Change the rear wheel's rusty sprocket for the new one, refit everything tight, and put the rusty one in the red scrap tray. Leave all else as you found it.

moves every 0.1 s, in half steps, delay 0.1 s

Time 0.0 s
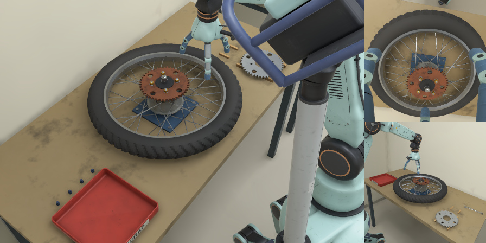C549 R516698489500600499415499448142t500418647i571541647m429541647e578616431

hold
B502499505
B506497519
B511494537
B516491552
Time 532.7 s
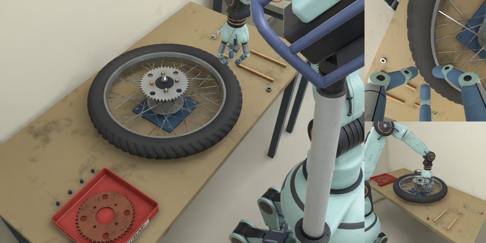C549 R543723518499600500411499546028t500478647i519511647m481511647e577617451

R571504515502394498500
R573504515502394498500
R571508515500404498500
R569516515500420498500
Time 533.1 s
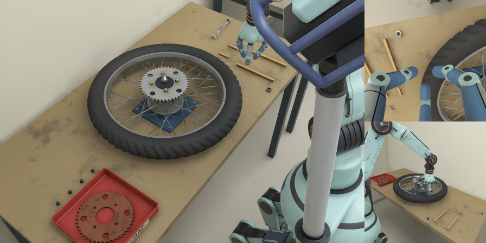C549 R559724521499600500405499469028t500478647i519511647m481511647e581616451

R562540514500454498500
R556564513500488498500
R550582510500504498500
R543588508502510500500
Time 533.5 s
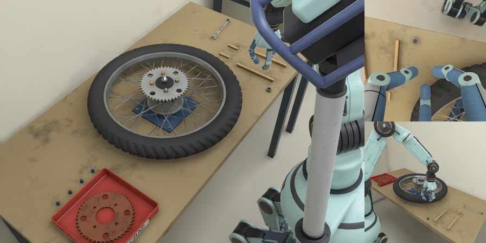C549 R572735524500600499417499444028t500478647i519511647m481511647e583617456

R535582507502510500500
R531572506502510500500
R527562505500508500500
R521552505500506500500
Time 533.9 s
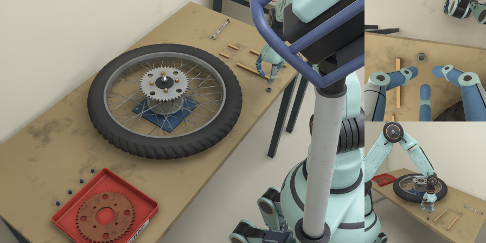C549 R580752526500600500413500451028t500478647i519511647m481511647e584623467

R513540504
R506530501
R502516500
hold
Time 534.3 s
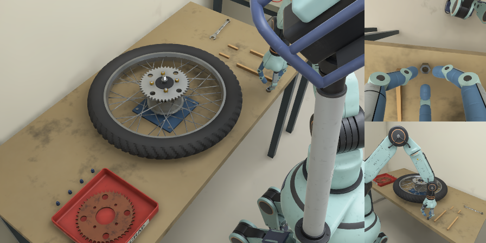C549 R583760526500600500412500452028t500478647i519511647m481511647e584628474

hold
hold
R498512500
R498524500
R498528500
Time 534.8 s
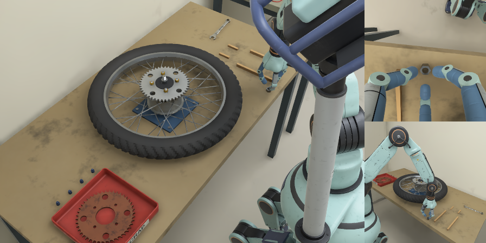C549 R583761526500600500412500452028t500478647i519511647m481511647e584629475

R500524500500502500500
R500520500
R498516500
hold
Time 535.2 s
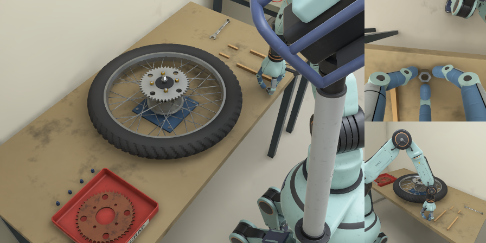C549 R582767526500600500412500453028t500478647i519511647m481511647e583632478

hold
Ri500501500
hold
Rt500505500i495498500m504498500
Ri496498500
Rt500505500i496498500
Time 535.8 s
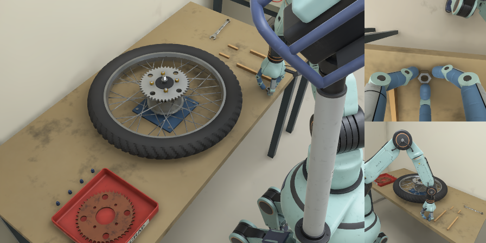C549 R582768526500600500412500453024t500480647i518510647m482510647e583632479

Rt500505500i496498500m504497500
Rt500505500i496498500m504498500
Rt500505500i496498500m504497500
Rt500502499i497498499m503498499
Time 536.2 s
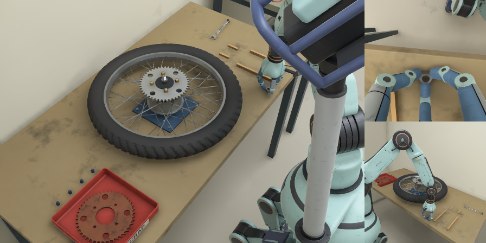C549 R582767526500600500412500453016t500485647i515508647m486508647e583632479

Rt500505497i493496496m507496496
Rt500508495i489494493m511494493
hold
Rt500508496
R500502500i490494495
